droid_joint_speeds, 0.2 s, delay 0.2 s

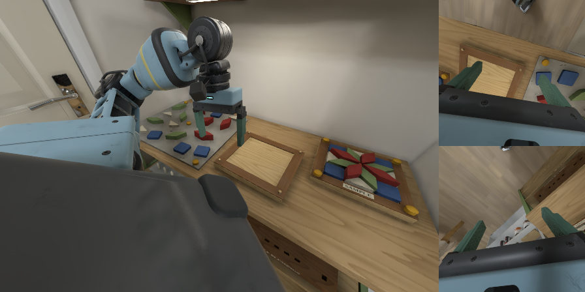R joints 158 35 -86 108 -56 102 -102, 411 -132 1063, 0 0 -100, 0 100 0, 110. L joints 119 95 -51 133 -60 106 -99, 303 383 976, 3 -16 -99, -58 80 -15, 110. Torso joints 294. Base. Head 68 39. Camera 180 80 1206, 29 72 -63, 93 -37 0

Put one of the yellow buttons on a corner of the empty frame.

[-0.01, 0.00, 0.00, 0.00, 0.00, 0.00, 0.00, 0.00, -0.23, 0.30, 0.16, 0.14, -0.07, 0.00, 0.04, 0.00, 0.002, 0.000, 0.000, 0.00, 0.00, 0.00]
